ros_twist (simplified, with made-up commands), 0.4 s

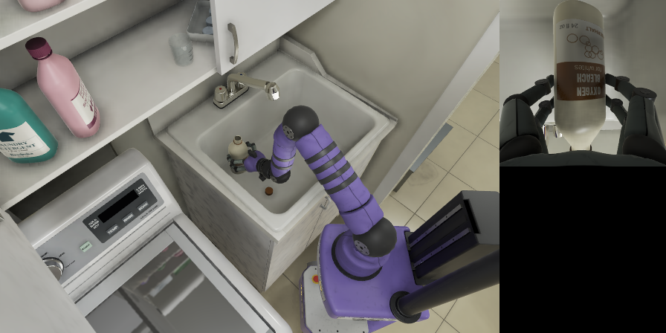R 469 -434 202, 65 -60 -46, 68 73 0, 68, tips 19 -46 146, 18 38 146, -18 36 146, -18 -45 146. Camera 397 338 1353, 2 -53 -85, -100 -4 0

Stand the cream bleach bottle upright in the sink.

twist: {linear: {x: 0.000, y: 0.001, z: -0.151}, angular: {x: 0.00, y: 0.00, z: 0.00}}
gripper: {position: 0.053}
thumb: {thumb_x: 0.000, thumb_y: 0.000, thumb_z: 0.000}
index: {index_x: 0.000, index_y: 0.000, index_z: 0.000}
middle: {middle_x: 0.000, middle_y: 0.000, middle_z: 0.000}
ring: {ring_x: 0.000, ring_y: 0.000, ring_z: 0.000}
